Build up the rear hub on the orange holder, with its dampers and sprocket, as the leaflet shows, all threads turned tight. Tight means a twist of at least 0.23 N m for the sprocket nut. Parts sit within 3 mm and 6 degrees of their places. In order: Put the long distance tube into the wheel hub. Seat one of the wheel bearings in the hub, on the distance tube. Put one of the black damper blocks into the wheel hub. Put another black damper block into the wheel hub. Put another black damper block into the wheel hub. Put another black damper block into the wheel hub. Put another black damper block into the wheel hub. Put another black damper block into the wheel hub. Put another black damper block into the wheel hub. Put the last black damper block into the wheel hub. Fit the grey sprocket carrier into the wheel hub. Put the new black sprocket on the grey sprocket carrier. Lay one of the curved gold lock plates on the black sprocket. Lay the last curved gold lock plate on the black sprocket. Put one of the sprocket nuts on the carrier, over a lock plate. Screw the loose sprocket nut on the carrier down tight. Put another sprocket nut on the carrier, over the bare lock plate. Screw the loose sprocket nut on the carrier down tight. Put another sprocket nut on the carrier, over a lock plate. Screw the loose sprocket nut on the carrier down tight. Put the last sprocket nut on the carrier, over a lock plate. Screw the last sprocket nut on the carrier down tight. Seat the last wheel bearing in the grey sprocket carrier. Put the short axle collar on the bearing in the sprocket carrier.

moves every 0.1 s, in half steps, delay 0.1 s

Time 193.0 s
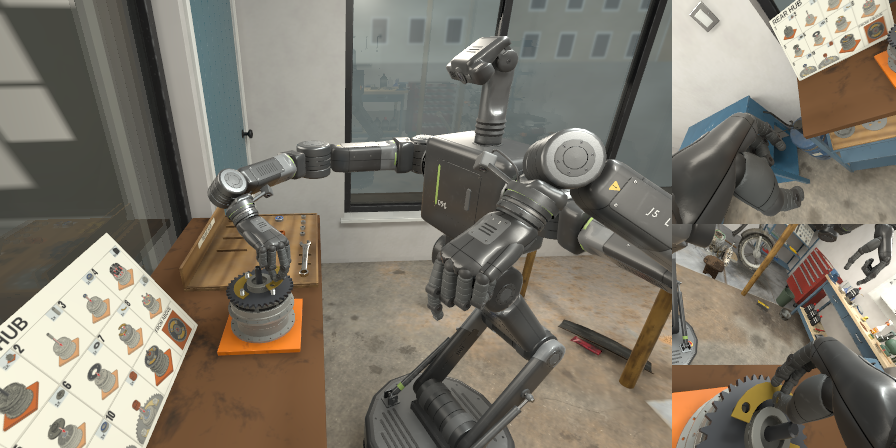C526 R466616425507599486582486445000t514538624i524556626m506551624r490543556l478542551e484571505 L542581352500600501592500538033t515486624i515420625m506457574r490460566l479461560e629571337

hold
hold
R501502502
R501506502499498498500
hold
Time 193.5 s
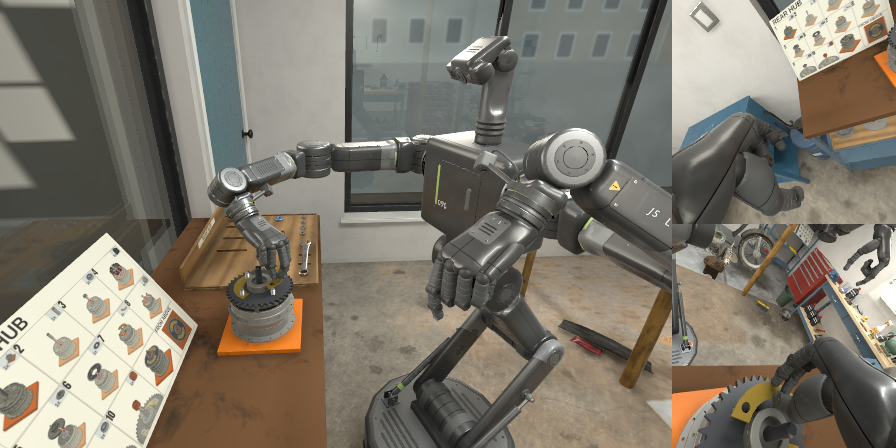C526 R466616425508599485582485445000t514538624i524556626m506551624r490543556l478542551e484572505 L542581352500600501592500538033t515486624i515420625m506457574r490460566l479461560e629571337

hold
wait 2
R502498504501500502500
R501500502
R501502502501500502500
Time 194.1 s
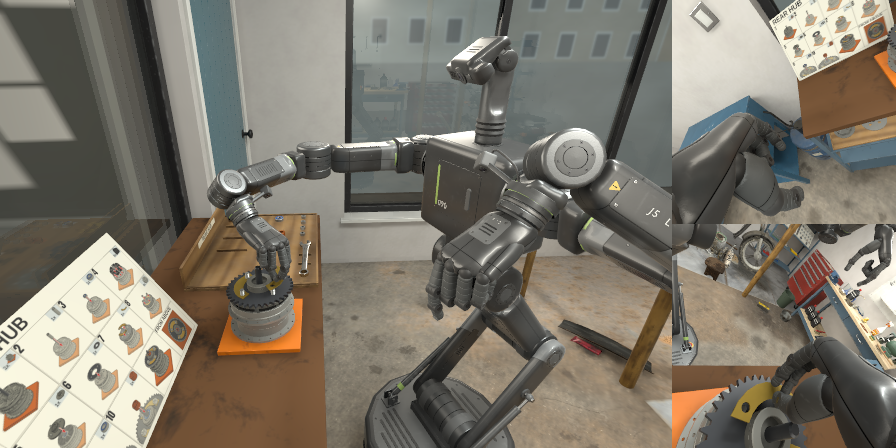C526 R466617425508599486583486446000t514538624i524556626m506551624r490543556l478542551e484572504 L542581352500600501592500538033t515486624i515420625m506457574r490460566l479461560e629571337

R501504502
R502506504
R500506504
R502504504
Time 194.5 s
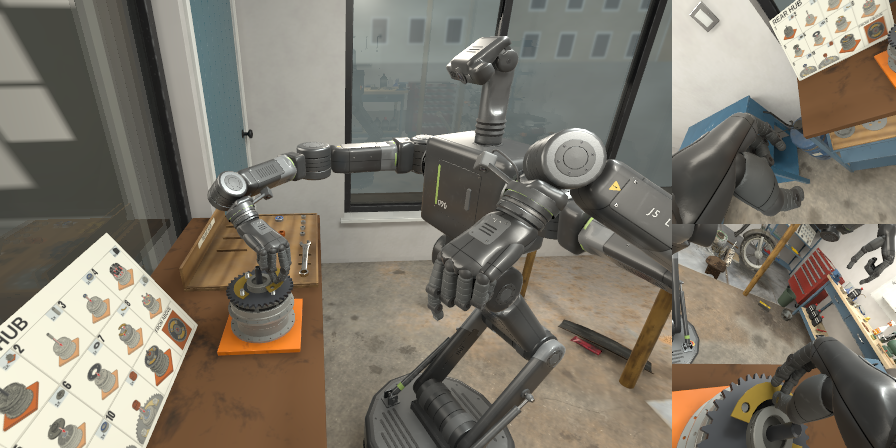C526 R466618425507599486583486446000t514538624i524556626m506551624r490543556l478542551e484573504 L542581352500600501592500538033t515486624i515420625m506457574r490460566l479461560e629571337

R502504504
R502506504
hold
hold
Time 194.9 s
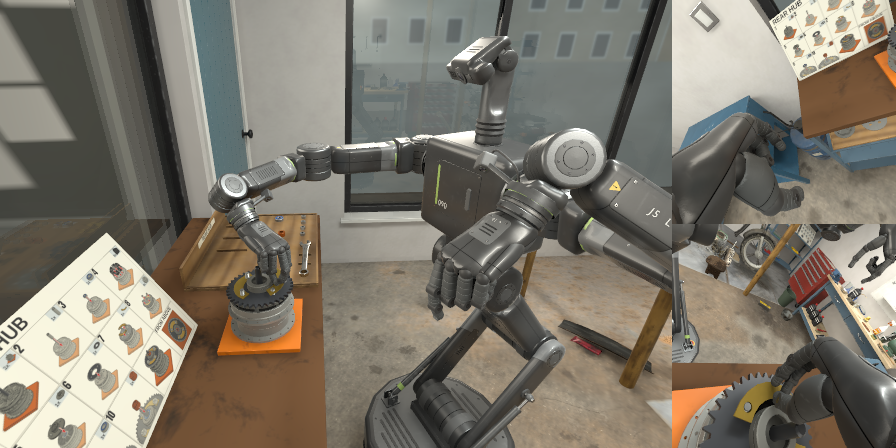C526 R466619425507599486583486446000t514538623i524556626m506551624r490543556l478542551e484573504 L542581352500600501592500538033t515486624i515420625m506457574r490460566l479461560e629571337

R500500504
hold
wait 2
Rt502503499i499495498m500501500r500499501l500500501
Rt502500500i499499499m500504501r500498503l500500503
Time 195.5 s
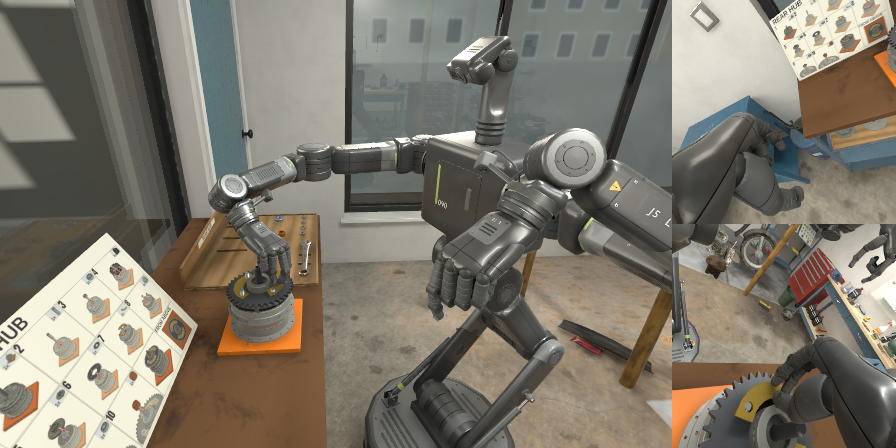C526 R466619425507599486583486446000t513539623i524556626m506552624r490543556l478542551e484573504 L542581352500600501592500538033t515486624i515420625m506457574r490460566l479461560e629571337

Rt502495501i499503499m500508501r500498507l501498507
Rt502494501i500504499m500508501r500498508l501498504
Ri500504500l500499502
Rt500494501r500500502l500500502
